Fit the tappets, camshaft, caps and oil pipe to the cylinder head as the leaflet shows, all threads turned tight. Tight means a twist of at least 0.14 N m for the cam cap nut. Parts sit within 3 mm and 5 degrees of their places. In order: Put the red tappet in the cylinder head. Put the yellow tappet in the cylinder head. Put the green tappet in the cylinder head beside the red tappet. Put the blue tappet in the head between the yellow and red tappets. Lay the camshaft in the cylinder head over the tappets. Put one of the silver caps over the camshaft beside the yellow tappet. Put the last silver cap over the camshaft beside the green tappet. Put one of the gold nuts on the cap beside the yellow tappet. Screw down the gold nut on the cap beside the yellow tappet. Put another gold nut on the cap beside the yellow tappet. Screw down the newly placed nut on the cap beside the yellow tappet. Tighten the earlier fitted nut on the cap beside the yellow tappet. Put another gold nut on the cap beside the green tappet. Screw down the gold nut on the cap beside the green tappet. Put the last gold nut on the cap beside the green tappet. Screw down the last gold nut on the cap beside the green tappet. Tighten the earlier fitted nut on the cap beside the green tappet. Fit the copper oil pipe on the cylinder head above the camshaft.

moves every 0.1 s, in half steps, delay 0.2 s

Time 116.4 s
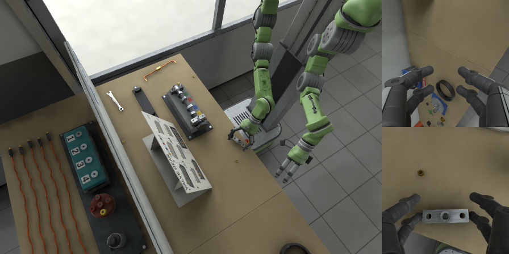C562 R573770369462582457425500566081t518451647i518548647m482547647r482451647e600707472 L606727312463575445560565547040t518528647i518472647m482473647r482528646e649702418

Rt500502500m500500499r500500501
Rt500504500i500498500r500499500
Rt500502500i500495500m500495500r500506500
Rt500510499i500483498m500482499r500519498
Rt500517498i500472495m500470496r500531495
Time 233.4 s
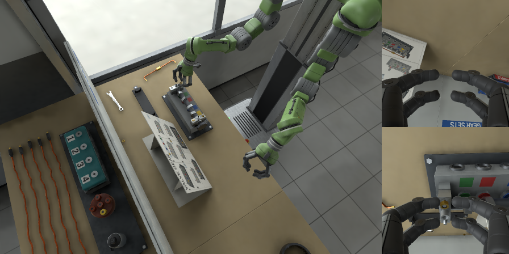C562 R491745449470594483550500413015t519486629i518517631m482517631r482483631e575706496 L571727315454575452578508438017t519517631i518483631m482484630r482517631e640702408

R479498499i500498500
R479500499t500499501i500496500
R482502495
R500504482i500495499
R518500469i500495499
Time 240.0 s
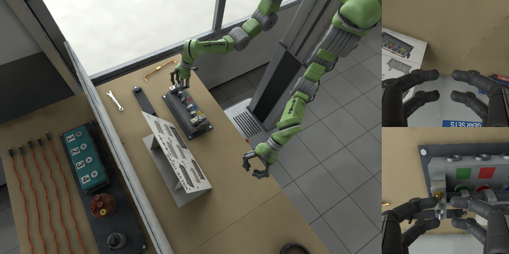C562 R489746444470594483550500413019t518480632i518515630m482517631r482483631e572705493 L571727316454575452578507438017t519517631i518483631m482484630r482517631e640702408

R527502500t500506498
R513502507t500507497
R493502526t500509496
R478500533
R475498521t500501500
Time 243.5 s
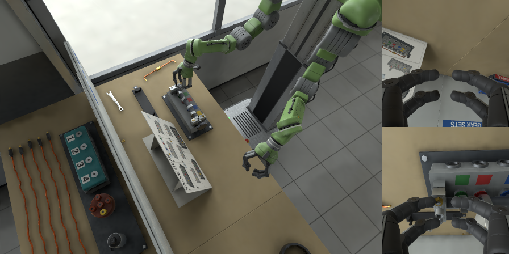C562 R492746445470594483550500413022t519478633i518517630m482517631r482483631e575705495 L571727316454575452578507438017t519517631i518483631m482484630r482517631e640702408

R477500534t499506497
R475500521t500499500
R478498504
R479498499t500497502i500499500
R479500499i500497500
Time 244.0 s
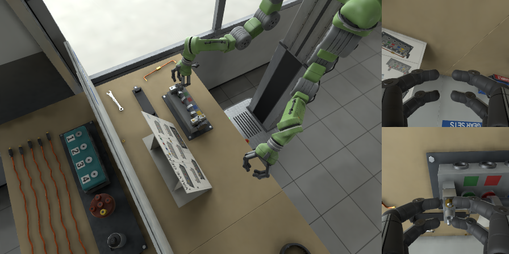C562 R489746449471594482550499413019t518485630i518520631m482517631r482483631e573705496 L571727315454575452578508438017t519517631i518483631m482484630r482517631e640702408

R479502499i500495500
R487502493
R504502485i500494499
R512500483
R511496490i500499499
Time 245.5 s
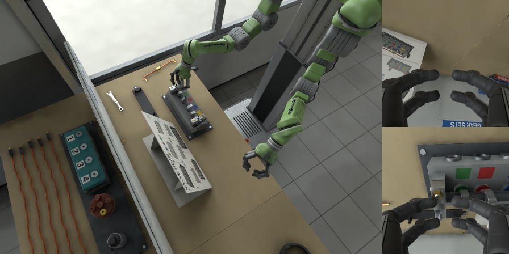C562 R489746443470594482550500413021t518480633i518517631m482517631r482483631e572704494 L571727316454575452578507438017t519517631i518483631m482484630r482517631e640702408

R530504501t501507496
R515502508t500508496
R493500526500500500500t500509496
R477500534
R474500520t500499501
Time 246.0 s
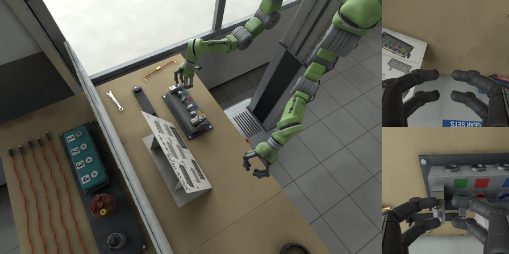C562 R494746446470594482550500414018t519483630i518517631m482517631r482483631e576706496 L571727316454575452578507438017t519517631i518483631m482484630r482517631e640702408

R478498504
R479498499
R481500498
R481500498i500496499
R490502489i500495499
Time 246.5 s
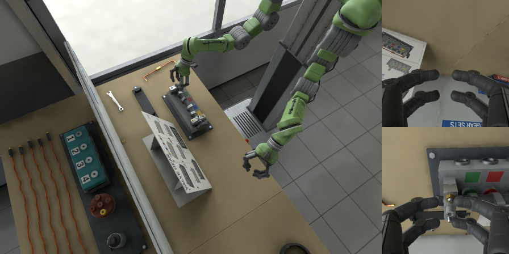C562 R487746448470594483550500414020t519484630i518520631m482517631r482483631e572704495 L571727316454575452578508438017t519517631i518483631m482484630r482517631e640702408

R509502473
R525502470i500498500
R530498485i500500501
R527498500i500501500
R528500506t500502499i500501500
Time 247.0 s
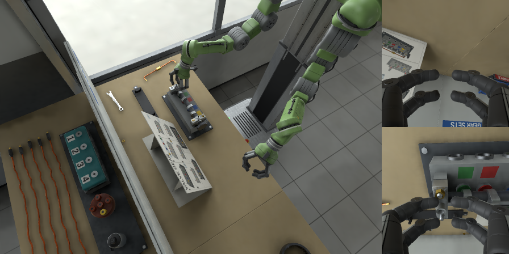C562 R488746443470594483550500413017t519483631i518516630m482517631r482483631e571704493 L570727316454575452578507438017t519517631i518483631m482484630r482517631e640702408

R530504505
R529504499t500506497
R514504506t500508497
R493500526t500509496
R477498534t500507497
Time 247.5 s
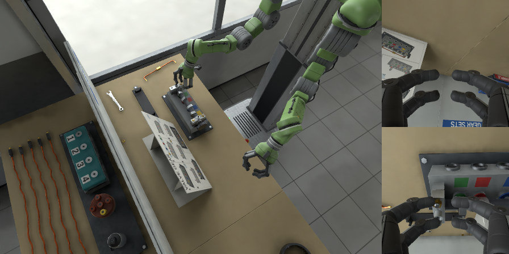C562 R494746445470594483550501414023t519478632i518517630m482517631r482483631e576705495 L571726316454575452578507438017t519517631i518483631m482484630r482517631e640702408

R475498521t500500501
R478498504t500497501
R479498499
R479500499t500498501
R481502498i500497500
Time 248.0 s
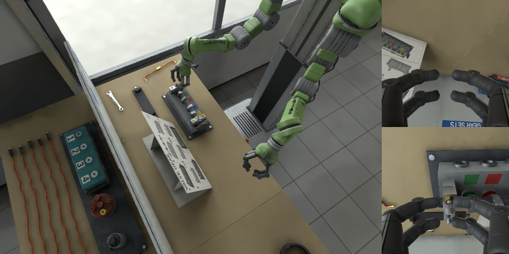C562 R489746448470594483550500414019t519484630i518519631m482517631r482483631e573705496 L571727316454575452578508438017t519517631i518483631m482484630r482517631e640702408

R490504489i500496499
R509502473i500495499
R526502471i500498500
R530498485
R527498500i500501500
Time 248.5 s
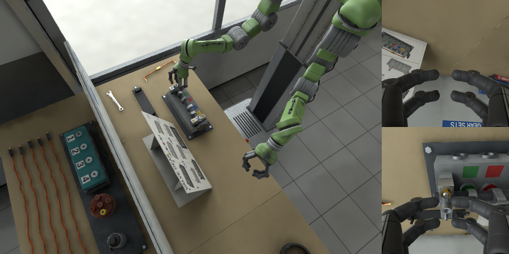C562 R487747444470594483550500413017t519483631i518516630m482517631r482483631e570703494 L570727316454575452578507438017t519517631i518483631m482484630r482517631e640702408

R527500505i500501500
R529502504t500505497
R527502500t500507497
R513502507t500508496
R493502526t500509495
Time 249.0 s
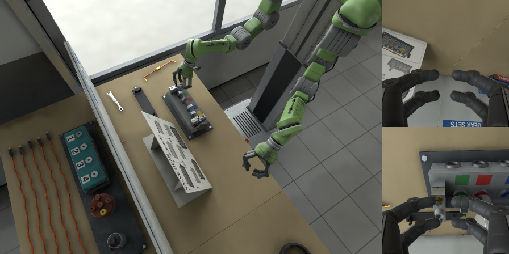C562 R492746445470594483550501414023t518477633i518517631m482517631r482483631e575705495 L571727316454575452578507438017t519517631i518483631m482484630r482517631e640702408

R478500533t500507496
R477500521t500501500
R478498504t500498502
R479498499t500497502
R479498499
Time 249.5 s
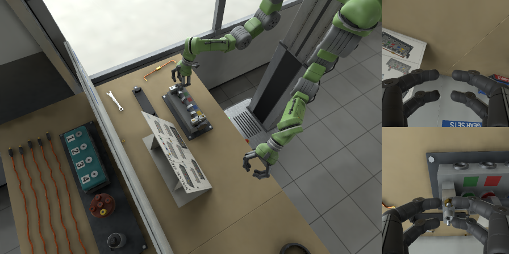C562 R490747449470594483550500414016t518486629i518518631m482517631r482483631e574705496 L571727315454575452578508438017t519517631i518483631m482484630r482517631e640702408

R481502498
R490504489i500496499
R509502473i500495499
R525500470t500499500
R530496483i500499500
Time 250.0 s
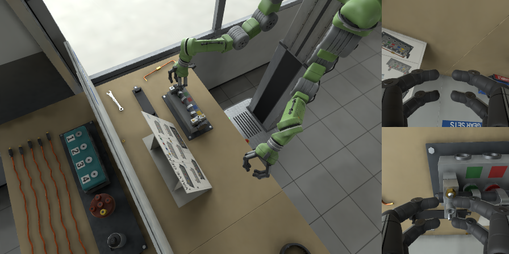C562 R486747446471594483550500413018t518484630i518518631m482517631r482483631e570703494 L571727316454575452578508438017t519517631i518483631m482484630r482517631e640702408

R527496500i500501500
R528500506
R530504505t500505498
R527504500t500507498
R516502505t500509497
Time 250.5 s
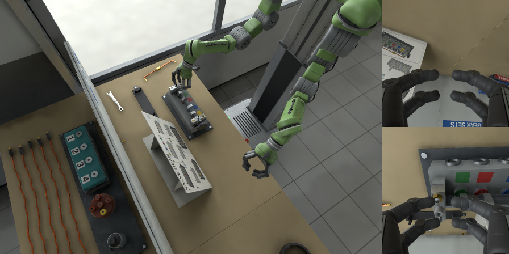C562 R491746444470594483550501414023t518477632i518516630m482517631r482483631e574704494 L570727316454575452578507438017t519517631i518483631m482484630r482517631e640702408

R501502520t500510496
R492500524
R495498516t500499500
hold
Rt500497501
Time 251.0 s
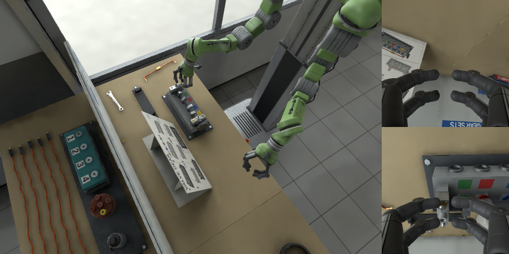C562 R493746448470594483550500414015t518486629i518517630m482517631r482483631e576705497 L571727315454575452578508438017t519517631i518483631m482484630r482517631e640702408

hold
hold
R495500507
R488502512
R483500511
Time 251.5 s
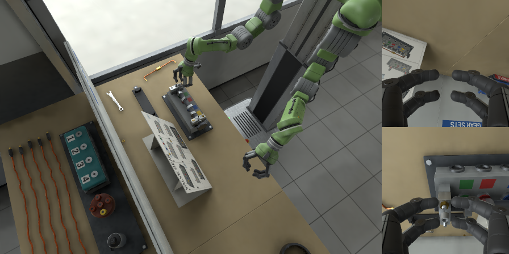C562 R493746448470594483550500414018t518483630i518517630m482517631r482483631e576705497 L571727316454575452578508438017t519517631i518483631m482484630r482517631e640702408

R481500503
R479498499
R477498498i500497500
R474500497i500495499
R479502495i500494499
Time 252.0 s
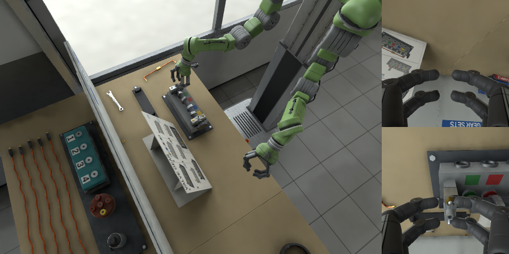C562 R488746449470594483550500414022t518483630i518521631m482517631r482483631e573704496 L571727316454575452578508438017t519517631i518483631m482484630r482517631e640702408

R500502482i500493499
R521500470i500495499
R529498477
R528496493
R527498500i500502500
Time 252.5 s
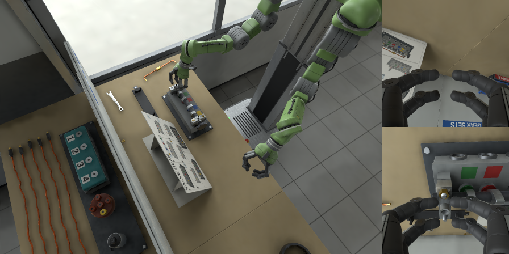C562 R488747444470594483550501413019t518479632i518514630m482517631r482483631e572703494 L570727316454575452578507438017t519517631i518483631m482484630r482517631e640702408

R528500502t500507497
R526500498t500509496
R522500500t500510495i500502500
R505500515t501512494
R489500532t501514493
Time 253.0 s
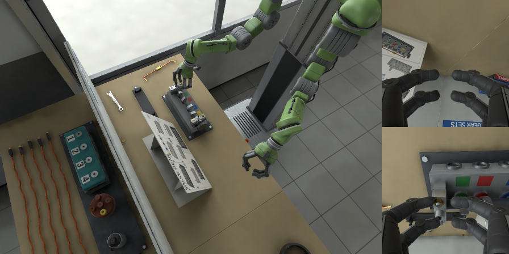C562 R492746445470594483550501414024t518476634i518516630m482517631r482483631e575705495 L570727316454575452578507438017t519517631i518483631m482484630r482517631e640702408

R479498526t500511494
R477498512t500501500
R478498500t500495503
R479498497i500498500
R479500497t500496502i500496500
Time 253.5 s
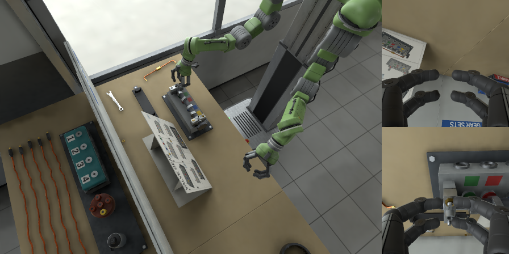C562 R489747449471594483551500414016t519488628i518520631m482517631r482483631e574705496 L571727315454575452578508438017t519517631i518483631m482484630r482517631e640702408

R481500498i500494500
R496502491i500494499
R509498482
R513498485i500497499
Ri500500499
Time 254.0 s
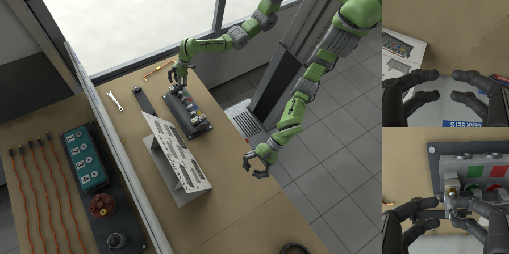C562 R485747447471594483550500413017t519483631i518516631m482517631r482483631e570703494 L571727316454575452578507438017t519517631i518483631m482484630r482517631e640702408

Ri500502500
hold
R501496502 L502496499
R501478502 L507482492498498501500
R503456501 L514464479498496501500
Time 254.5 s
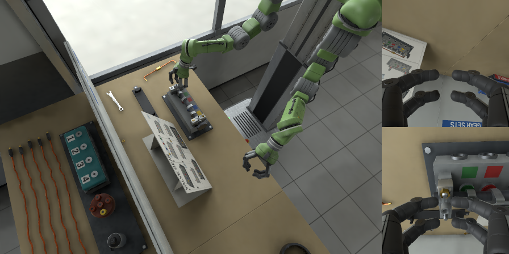C562 R487746445470594483550500414017t519483631i518516630m482517631r482483631e571703494 L571727316454575452578508438017t519517631i518483631m482484630r482517631e640702408

R503434501 L522442464500492500500
R503424501 L528426453500490500500
R501430502 L531416446500488500500
R501448502 L533414446500488500500
R501472502 L531418449500488500500
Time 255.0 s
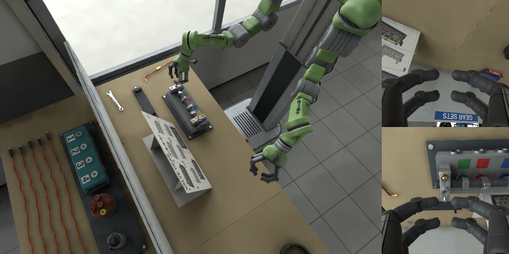C562 R487733445470594483550500414018t519483631i518517630m482517631r482483631e569699493 L575714307457574449581508442017t519517631i518483631m482484630r482517631e638698403

L529424454499490498500
L522438464499492498500
L517458476500494500500
L510478488
hold
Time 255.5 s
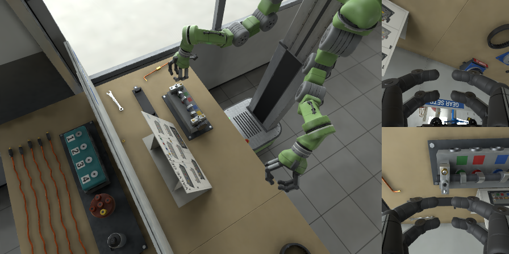C562 R487728445470594483550500414018t519483631i518517630m482517631r482483631e568696492 L583695294462575446586507450017t519517631i518483631m482484630r482517631e635686390

hold
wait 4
R500498504
hold
hold
hold
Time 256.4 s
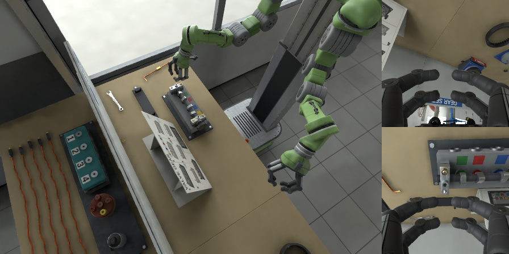C562 R487728445470594483550500414018t519483631i518517630m482517631r482483631e568696492 L583694294462575445586507450017t519517631i518483631m482484630r482517631e635686389

B501500500
B506498500
B514497500
B522495500
B529494500
B536492500
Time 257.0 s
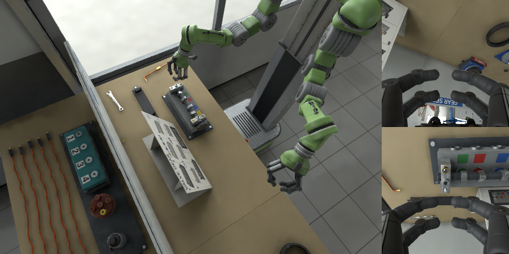C562 R484727445470594483550500414018t519483631i518517630m482517631r482483631e563696491 L581694293462574445586508450017t519517631i518483631m482484630r482517631e630686388

B542490500
B547489500
B550489499
B553488499
B555487500
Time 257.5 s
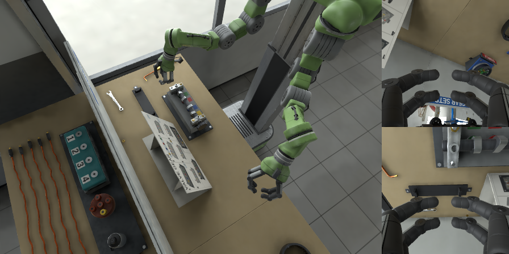C562 R465728439470594483550500414018t519483631i518517630m482517631r482483631e547696486 L562695287462575445586508450017t519517631i518483631m482484630r482517631e614686383

B557487500
R501500502 B558488500
B557488499
B554488500
B550488500
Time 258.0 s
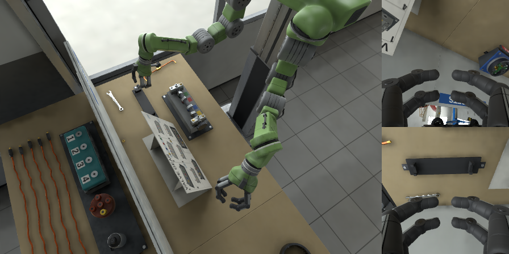C562 R437728430470594483550500413018t519483631i518517630m482517631r482483631e519696477 L534694279462575445586507450017t519517631i518483631m482484630r482517631e586686374

B547489500
B543490499
B537492500
B530493500
B523495500
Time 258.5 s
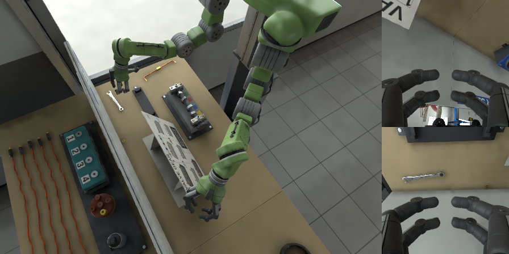C562 R410728422470594483550500413018t519483631i518517630m482517631r482483631e490696468 L506694270462575445586507450017t519517631i518483631m482484630r482517631e557686365

B516496500
B508498500
hold
hold
hold
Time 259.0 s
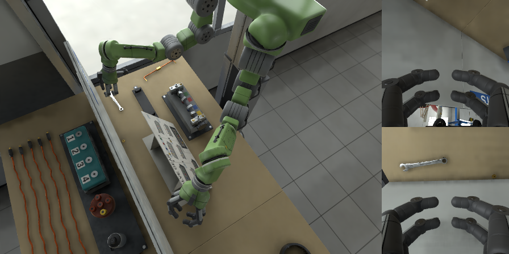C562 R401728419470594483550500413018t519483631i518517630m482517631r482483631e483696466 L497695268462575445586507450017t519517631i518483631m482484630r482517631e550686363

hold
hold
hold
hold
hold
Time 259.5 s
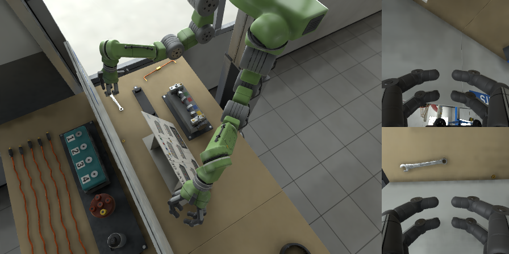C562 R402728419470594483550500413018t519483631i518517630m482517631r482483631e483696466 L498694268462575445586507450017t519517631i518483631m482484630r482517631e550686363

R504500500
R508510489498498501500
R514524475499496503500
R523540457497494504500
R531552445497494504500
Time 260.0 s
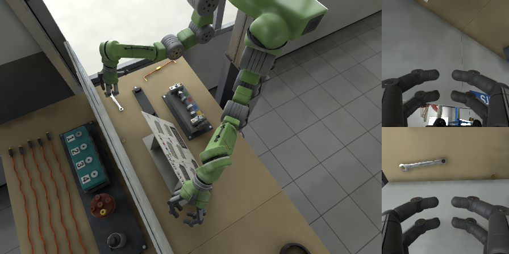C562 R402729418470594483550500414018t519483631i518517630m482517631r482483631e483696466 L498694268462575445586507450017t519517631i518483631m482484630r482517631e550686363

R536562437496494506500
R538564432495492507500
R539566429495490507500
R537564430496490506500
R533560437496492506500
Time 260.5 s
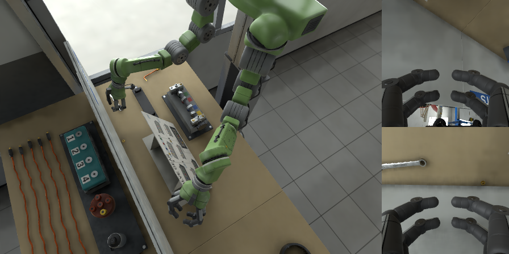C562 R409742404467592479555500417018t519483631i518517630m482517631r482483631e489703464 L498694268462575445586507450017t519517631i518483631m482484630r482517631e550686363

R529556446496494504500
R517546462
R505536479
R501520493498498501500
hold
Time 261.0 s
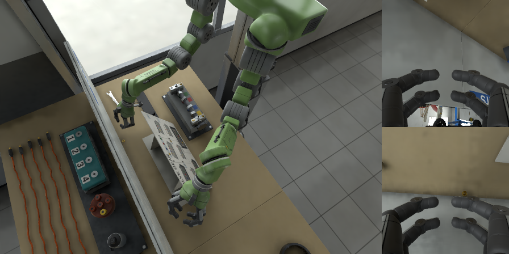C562 R417758388465590475560501420018t519483631i518517630m482517631r482483631e492707460 L498695268462575445586507450017t519517631i518483631m482484630r482517631e550686363

hold
hold
Rm500494502
Rm500503504
Rm500512504
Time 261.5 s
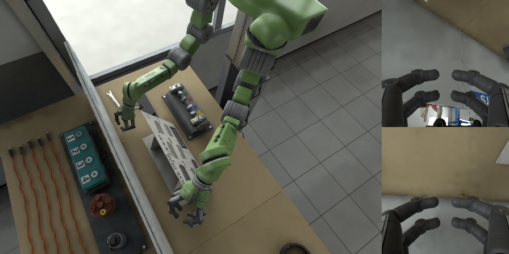C562 R417760387465590474561500421018t519483631i518517630m482517631r482483631e492708459 L498694268462575445586507450017t519517631i518483631m482484630r482517631e550686363

Rm500512504
Rm500513504
Rm500513503
Rm500513502
Rm500513502
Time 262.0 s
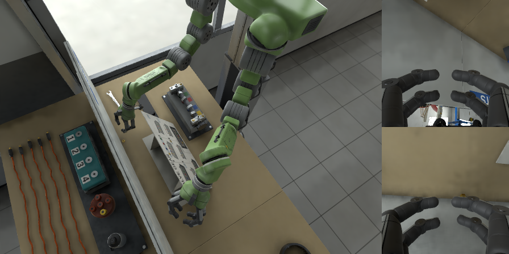C562 R417760387465590474561500421018t519483631i518517630m482528637r482483631e492708459 L498694268462575445586507450017t519517631i518483631m482484630r482517631e550686363

Rm500514501
Rm500514500
Rm500514500
Rm500511500
R501500502m500508500
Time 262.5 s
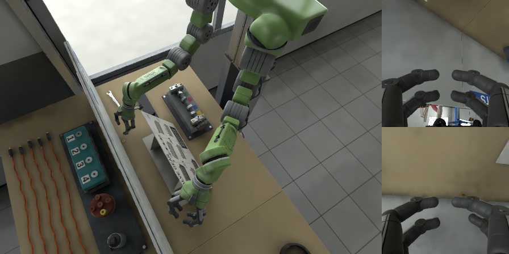C562 R417760387465590474561500421018t519483631i518517630m482549639r482483631e492708459 L498694268462575445586507450017t519517631i518483631m482484630r482517631e550686363

R499506498m500507500
R496512496m500506501
R496514496m500505501
R496514496m500505501
R496514493m500505500
